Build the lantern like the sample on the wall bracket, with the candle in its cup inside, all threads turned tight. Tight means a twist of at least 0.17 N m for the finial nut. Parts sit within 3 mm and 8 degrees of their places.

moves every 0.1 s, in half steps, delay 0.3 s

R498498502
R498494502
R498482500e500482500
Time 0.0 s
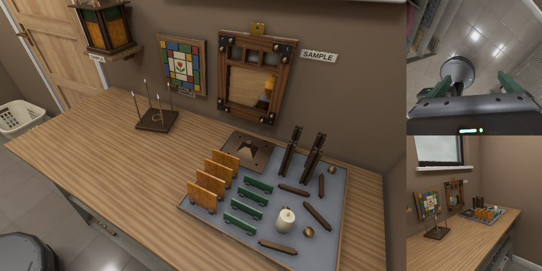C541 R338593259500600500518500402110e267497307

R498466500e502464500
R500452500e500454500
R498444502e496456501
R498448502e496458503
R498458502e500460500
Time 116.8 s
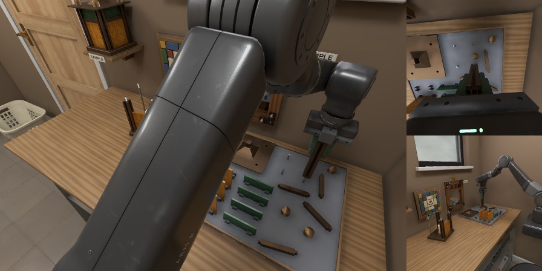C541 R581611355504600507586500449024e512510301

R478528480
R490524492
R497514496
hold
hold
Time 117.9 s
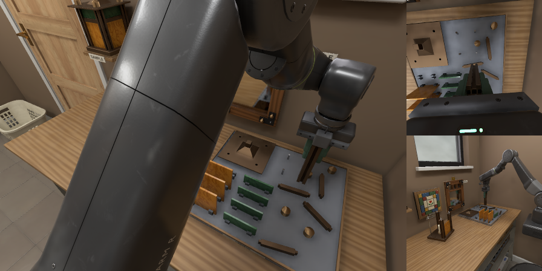C541 R572609347504600507586500449024e507502295

B500547500
B501555500
B501560499
B500562499
B500561500
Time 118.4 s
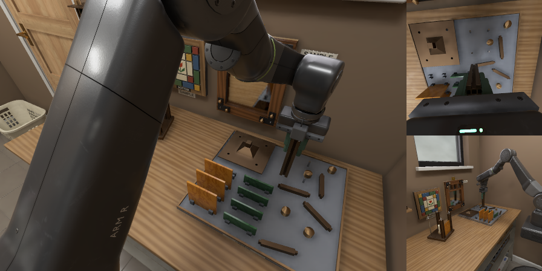C541 R558609355504600507586500449024e495502301

B500556500
B500548500
B500537500
B501523500
B501509500
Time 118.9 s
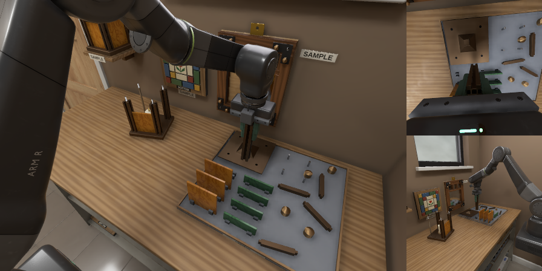C541 R533609370504600506586500449024e468502318

hold
hold
hold
hold
hold
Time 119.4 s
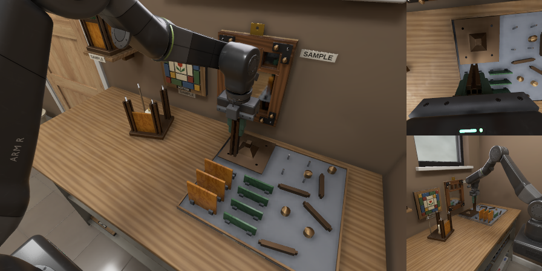C541 R525609375504600506586500449024e459502324

hold
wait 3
R500496498
hold
hold
hold
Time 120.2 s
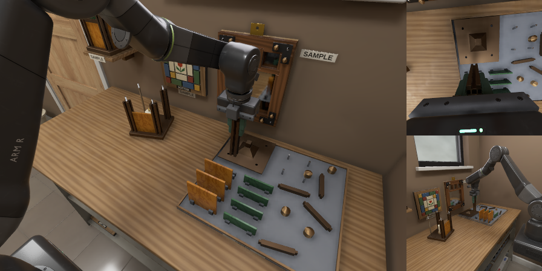C541 R525609375504600507586500449024e459502324

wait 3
R498480498
R496460499
R487434507
R473422518500498500500
R447426542500494500500
R419442562500492500500
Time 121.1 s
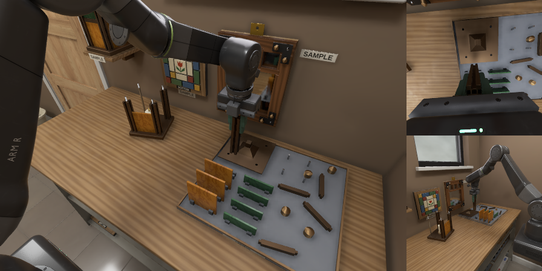C541 R525605375504600507586500449024e458500322

R404458577500490500500
R398468580500490500500
R397472583500490500500
R396472581500488500500
R396472581500488502500
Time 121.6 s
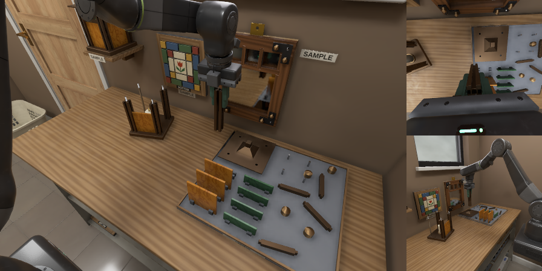C541 R509589388504600507589500454024e447494323

R396472581500488502500
R398472580502488500500
R398474580502488500500
R398474580500490502500
R399472582500490502500
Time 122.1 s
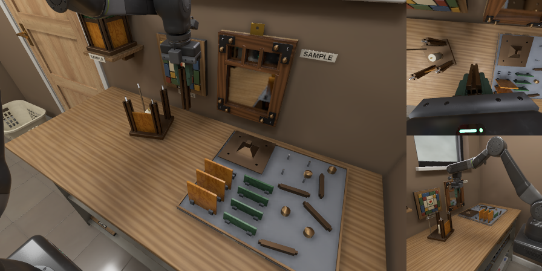C541 R481581410503600506593500463024e434495331

R398472580500490500500
R398472578502490500500
R400476580502490500500
R406482577500492502500
R419500564500494502500
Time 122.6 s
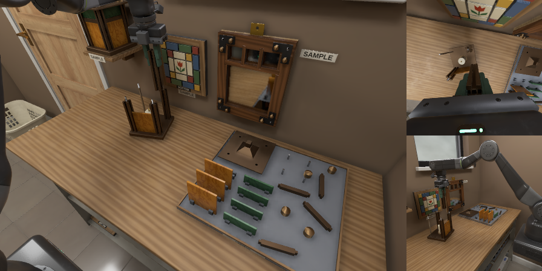C541 R454575433502600506596500473024e422503342

R436516548
R464524526502498500500
R488524509
R502512498
hold
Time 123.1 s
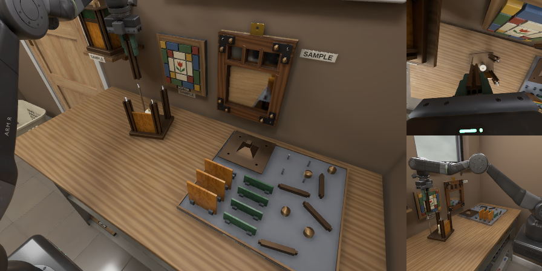C541 R432573450501600507598500479024e411518356

hold
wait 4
R503496495
hold
hold
R501498496
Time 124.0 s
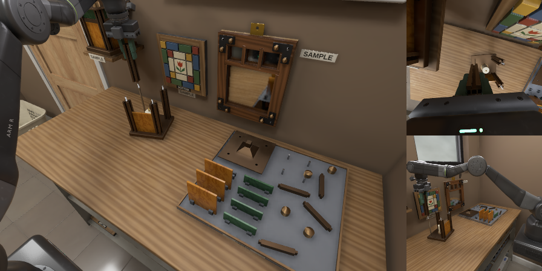C541 R429577453502600507598500480024e411520357

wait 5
R502500498
R504504497
R504508497
R503508495
R501508496
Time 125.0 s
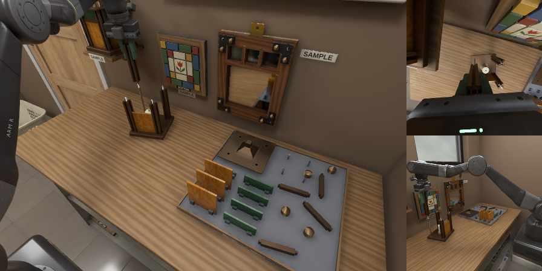C541 R429577453502600507598500480024e411520357

R501506496
R502508498
R502508498
R501510496
R499508496
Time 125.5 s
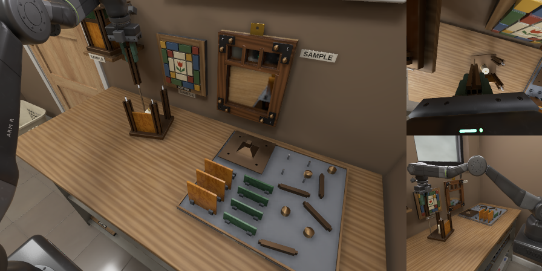C541 R430580453502600507598500480024e411520357

R499506496
R501508496
R502508498
R502508498
R499506496
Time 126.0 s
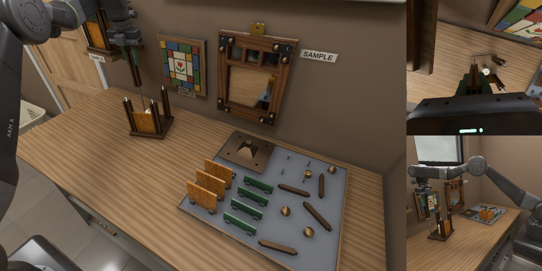C541 R430583453502600507598500480024e411520357

R501504496
hold
hold
hold
R499514496
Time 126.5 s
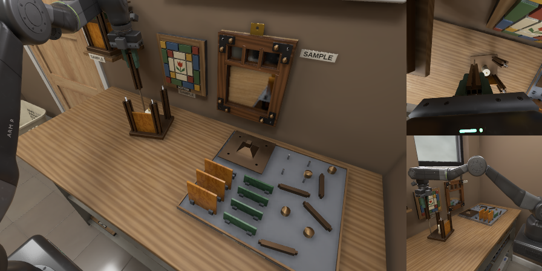C541 R430586453502600507598500480024e411520357

R499532496
R500554498
R502568498
R501576496
R501574496
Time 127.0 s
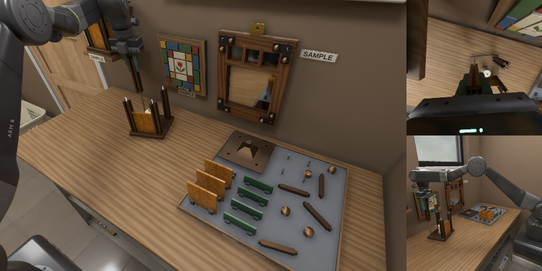C541 R430591453502600507598500480024e411520358

R500574498
R500574498
R500562498
R502544498
R501526496
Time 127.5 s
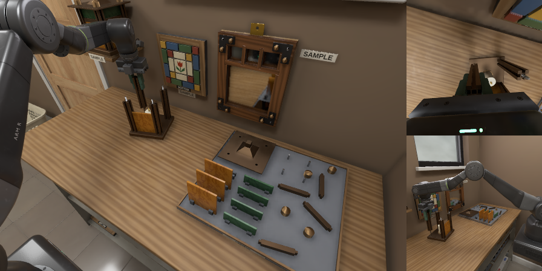C541 R430612453502600507598500480024e411526361

R501514496
hold
hold
R500498498
hold
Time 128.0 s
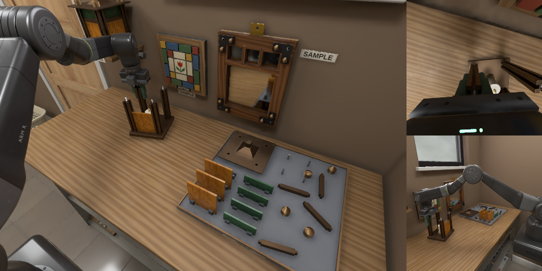C541 R430621453502600507598500480024e411530363

hold
hold
R502498498500500500510
hold
hold
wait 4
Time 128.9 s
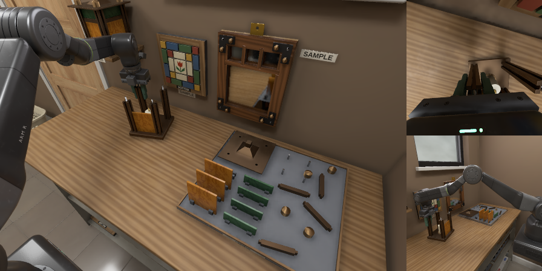C541 R430621453502600507598500480034e411530363

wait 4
R500482498
R500462498
R501430496
R501406496500500500486
R505396493500498500500
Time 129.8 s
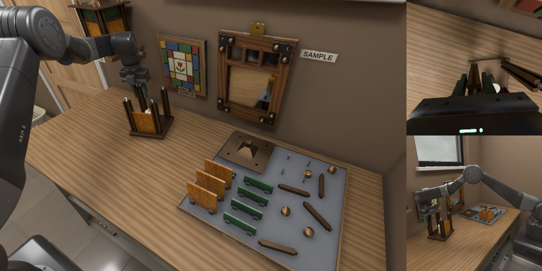C541 R430619453502600507598500480034e411530363

R509408486500494500500
R529436463498486500500
R550462437498478500500
R568488414498472498500
R576504403498466498500
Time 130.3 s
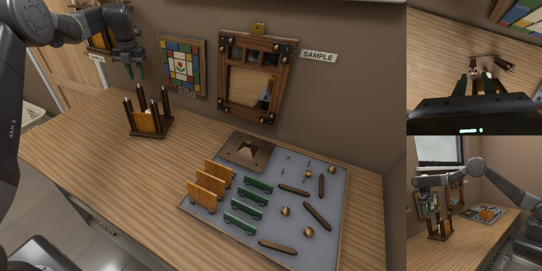C541 R431596451502600507599500483031e411521358

R579514400498464498500
R581516399498464498500
R579518400498462498500
R579518400498460498500
R579518400495458497500
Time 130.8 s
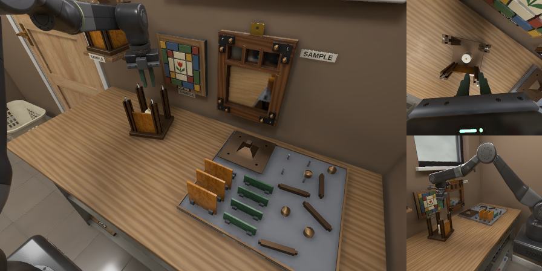C541 R450596428501600506599499512020e420505344

R579518400495458497500
R580518402498460498500
R579516400498460498500
R579516400498460498500
R579518400496462499500
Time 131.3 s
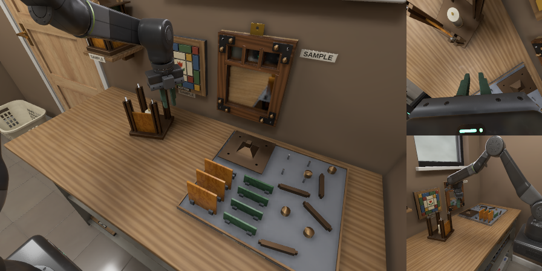C541 R472601402500600503588498548020e430495332

R580518402496464499500
R578518402498466498500
R576522405498470500500
R573526407498472500500
R560534424498480498500
